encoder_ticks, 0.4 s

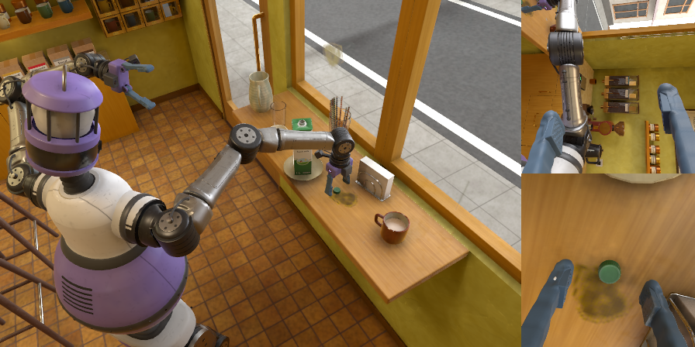R joints 95 2 111 58 74 75 64, 567 -537 36, 0 0 -100, 87 -50 0, 73. L joints 119 44 -81 114 -27 30 -109, 349 -24 485, -3 -98 -17, 18 -18 97, 100. Torso joints 314. Camera -317 -719 1013, 62 34 -71, 41 -91 -9
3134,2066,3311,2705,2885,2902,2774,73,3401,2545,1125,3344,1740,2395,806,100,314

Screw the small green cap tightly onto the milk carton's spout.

3123,2071,3314,2694,2889,2896,2779,54,3401,2545,1125,3344,1740,2395,806,100,314
